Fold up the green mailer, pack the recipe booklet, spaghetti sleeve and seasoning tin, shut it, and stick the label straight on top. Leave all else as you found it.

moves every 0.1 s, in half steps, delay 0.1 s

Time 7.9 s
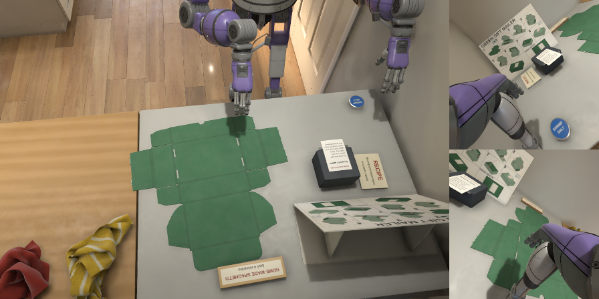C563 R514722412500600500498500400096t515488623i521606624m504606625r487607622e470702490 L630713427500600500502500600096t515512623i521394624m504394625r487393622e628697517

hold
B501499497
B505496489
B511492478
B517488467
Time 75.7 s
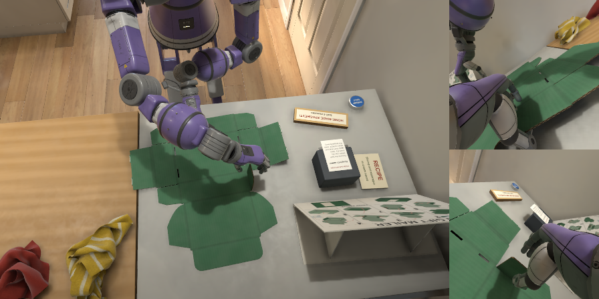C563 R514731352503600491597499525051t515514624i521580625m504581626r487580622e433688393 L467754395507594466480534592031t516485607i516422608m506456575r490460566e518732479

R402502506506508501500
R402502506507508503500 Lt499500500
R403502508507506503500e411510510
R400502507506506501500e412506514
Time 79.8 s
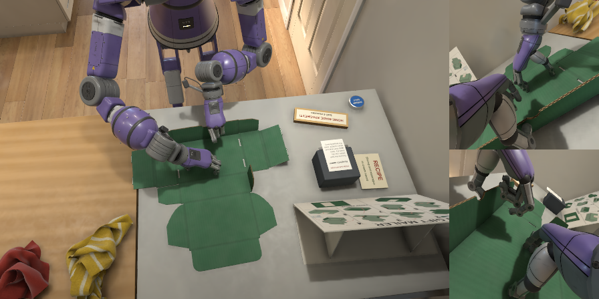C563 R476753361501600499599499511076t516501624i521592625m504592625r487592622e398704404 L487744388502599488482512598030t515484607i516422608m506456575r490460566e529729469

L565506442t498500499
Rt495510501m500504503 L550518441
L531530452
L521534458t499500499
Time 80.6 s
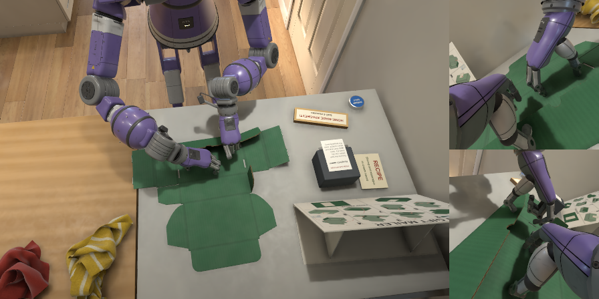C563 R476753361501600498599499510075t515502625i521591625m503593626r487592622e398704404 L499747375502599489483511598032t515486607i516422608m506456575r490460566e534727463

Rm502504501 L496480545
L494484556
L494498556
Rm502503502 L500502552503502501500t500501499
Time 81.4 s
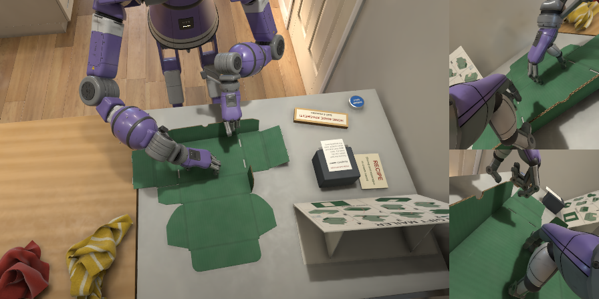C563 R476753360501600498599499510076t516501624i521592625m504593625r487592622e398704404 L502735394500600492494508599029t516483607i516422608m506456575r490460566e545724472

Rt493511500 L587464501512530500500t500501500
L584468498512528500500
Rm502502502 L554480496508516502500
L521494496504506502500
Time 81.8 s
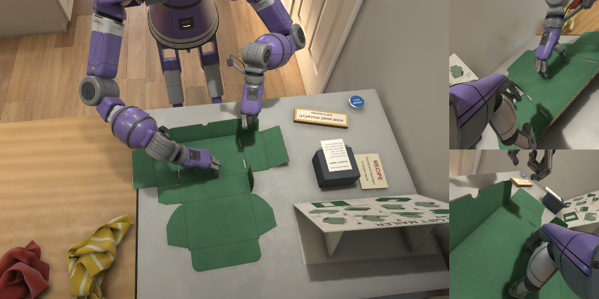C563 R476753360501600498600499510076t516501624i521592625m504592625r487592622e398704404 L519728395500600499514501599030t516484607i516422608m506456575r490460566e561714473

hold
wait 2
Rt492511500
L501502494
Rt492512500 L502504492
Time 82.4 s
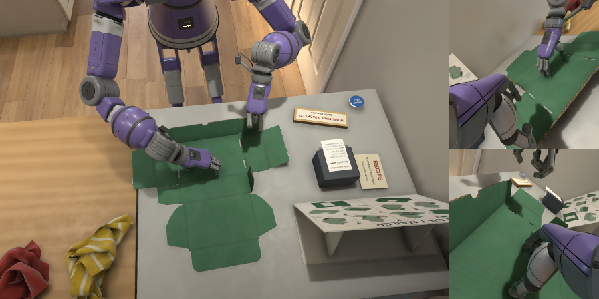C563 R476753360501600498600499510076t516501624i521592625m504592625r487592622e398704404 L519727395500600500516500599030t516484607i516422608m506456575r490460566e561714473

hold
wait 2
Lt500500501i500499502
Rt491512500 Lt501504508i500493510m500499511r500501504
Rm502501502 Lt502513515i501483516m499487533r499499524
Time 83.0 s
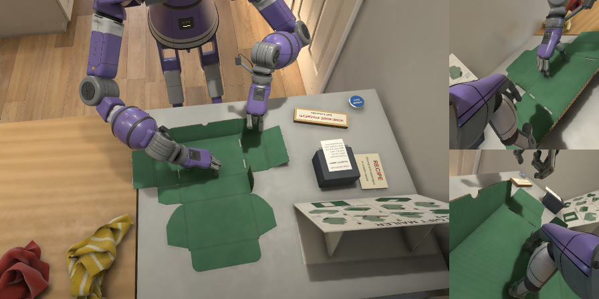C563 R476753360501600498600499510076t516501624i521592625m504592625r487592622e398704404 L519728394500600500516500599033t516485610i516419612m506456578r490460568e561714473

Lt498522514i503479513m498457547r498473550
Lt499522507i505485506m499443536r498445549
Rt491513500 Lt499513501m499453515r498437526
R496538505504496502500 Lt500505500i502496499m500478501r500465505
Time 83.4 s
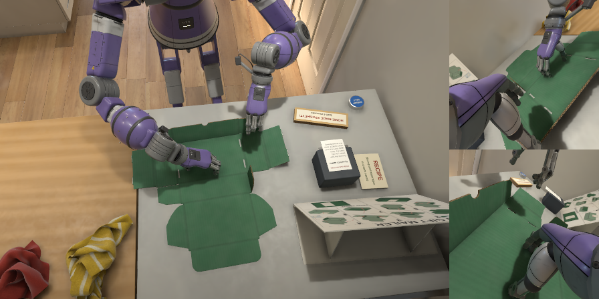C563 R476753361501600498600499510076t516501624i521592625m504592625r487592622e398704404 L519728394500600500516500599095t516510623i520397625m504402626r488411624e561714473

Lt499502500m500492499r500483498
Lr500493499
Lm500498500
hold
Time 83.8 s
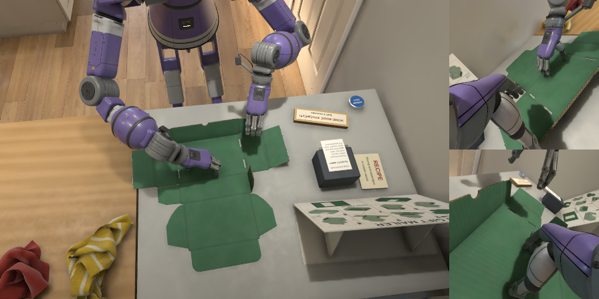C563 R476753361501600499600499509076t515501624i521592625m504592625r487592622e398704404 L519728394500600500516500599096t515512623i521394624m504394625r488394622e561714473

L501504502t500496501i500510501m500506500r500505500
Rt491513499m502501501 L505510511t500490501i500515501m500512500r500511500
L506516517499502498500t500488501i500515501m500512500r500511500
L505520518t500488500i500513500m500512500r500511500
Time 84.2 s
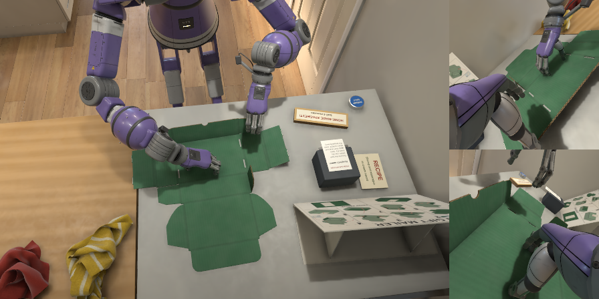C563 R476753361501600499600499509076t515501624i521592625m504593625r487592622e398704404 L520729396500600500516500599085t515504625i521407625m504403625r488402622e562714475

Rt491513500 L501524516502500499500t500489500i500511500m500512500r500511500
Rm502500502 L498528516t500489500i500505500m500512500r500511500
L499528513t500495500i500503500m500505500r500505500
Ri501500500 L498530508t500496500m500504500r500505500
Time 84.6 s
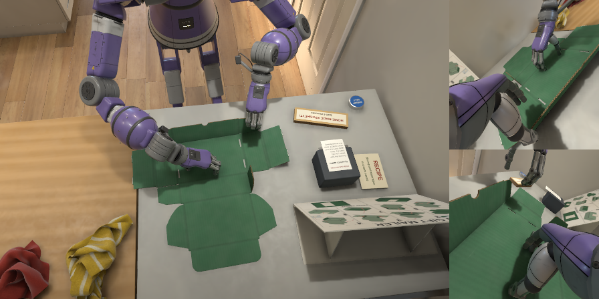C563 R476753361501600499600499509076t515501624i521592625m504593625r487592622e398704404 L520734401501600500516500599057t515490625i521418625m504418625r488416622e562714483

R496538505t491514500m503499502 L498530504t500501500i500501500m500501500
L500532500t500495500i500503500m500502500
L502532499t500497500i500501500
L501534497t500495500i500503500m500502500
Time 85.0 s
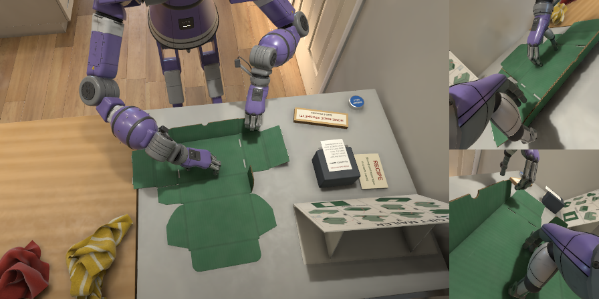C563 R476753360501600499600499509076t515501624i522592625m504593625r487592622e398704404 L520740402501600500516500599052t515488625i521420625m504419625r488419622e561714486

Rt492514500 L501532497t499500500i500499500m499500500
Ri499500500 L502532496t500501500m500499500
L502532496m500499500
L501534497
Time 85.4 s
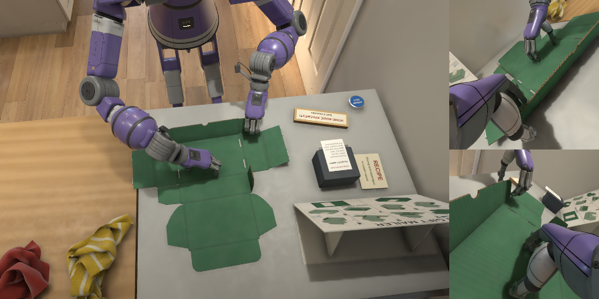C563 R476753360501600499600499509076t515501624i521592625m504593625r487592622e398704404 L520747402500600500516500599052t515486625i521420625m504420625r488419622e560715489

L506526480496498500500t500499500r500504500
Rt492514501m502498503 L515514445489494502500t500494500i500503500m500502500
L518500422488494503500t500498500i500502500r500502500
L510488427t500497500i500502500r500501500
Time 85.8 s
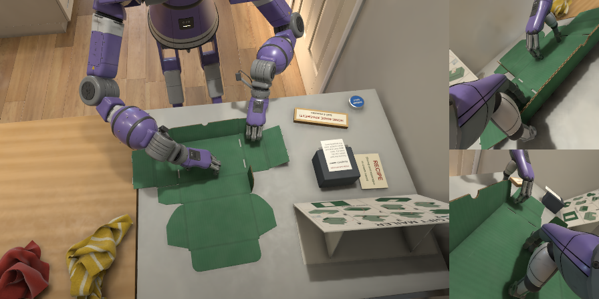C563 R476753360501600499600499509076t515501625i521592625m504592625r487592622e398704404 L521750395500600495514505599048t515484625i521421625m504421625r488422622e558717488

Rt494509500i500499500m501499501 L498482437497498499500t500493499i500504500m500503500r500504500
Rt498509501i500495501m500498500 L484484446t501486498i500507499m500504499
Rt500517500i500490501m500495500 L472486449t499500500i500501500m500501500r500499500
Rt500524499i500488500m500494499 L462488456t500504500i500498500
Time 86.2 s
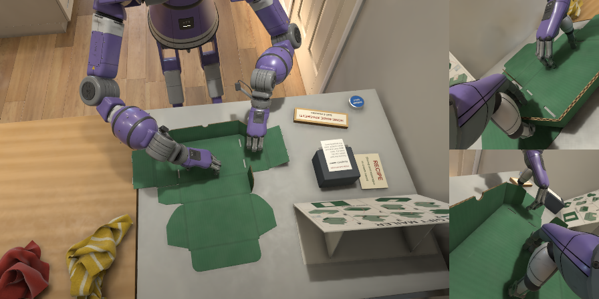C563 R477753361501600499600499510075t516500625i521589626m504591625r487592622e398703404 L519746382499600493513507599037t515478624i521427625m504424625r488425622e553720474

Rt500524499m500494500 L457492466t500507501
Rt500523500i500490500 L453496475t500503500
Rt500518500i500492501m500499501 L459500484
Rt500513500i500495500m500501500 L469502492t501500500
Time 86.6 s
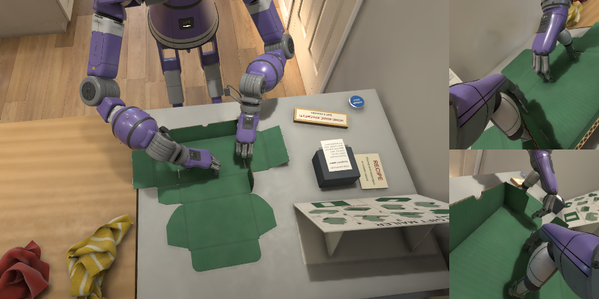C563 R476753361500600499599500511072t516501625i520590625m504588625r487592622e398703403 L510745377500600493512507599047t514486624i521424625m504423625r488422622e547722466

Rt499510500i501496500 L490502499
Rt499508500i501498500m500502500 L527500509504498500500t502499500
Rt499506501i501498501 L556498516509498499500t502498500
Rt499505501i501499501m500503501 L568498521512498500500
